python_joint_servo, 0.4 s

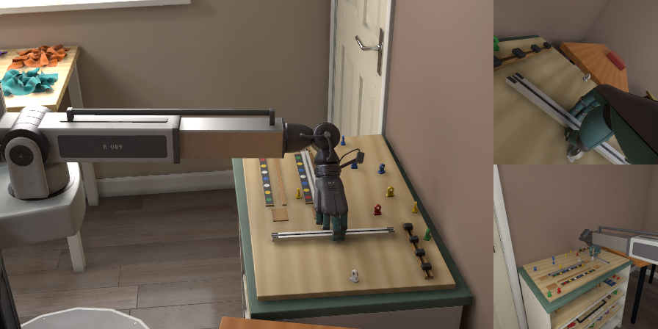R joints 16 88 229 -37 -86 90, 722 -306 812, 1 0 -100, -23 -97 0, 21, tips 15 29 122, 24 66 123, 6 64 123, -9 31 79, -18 32 70. Torso joints 543. Base. Camera 150 -1560 1793, 23 84 -50, 96 -29 -3
arm.servo_j([0.278, 1.527, 0.229, -0.645, -1.501, 1.570])
arm.gripper.move(0.021)
arm.move_thumb(0.015, 0.029, 0.122)
arm.move_index(0.024, 0.066, 0.123)
arm.move_middle(0.006, 0.064, 0.123)
arm.move_ring(-0.009, 0.031, 0.079)
arm.move_little(-0.018, 0.032, 0.070)
torso.move(0.543)
base.move(0.000, 0.000, 0.000)

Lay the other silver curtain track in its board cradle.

arm.servo_j([0.278, 1.525, 0.230, -0.648, -1.501, 1.571])
arm.gripper.move(0.018)
arm.move_thumb(0.014, 0.029, 0.122)
arm.move_index(0.024, 0.061, 0.123)
arm.move_middle(0.006, 0.065, 0.123)
arm.move_ring(-0.009, 0.031, 0.078)
arm.move_little(-0.018, 0.032, 0.071)
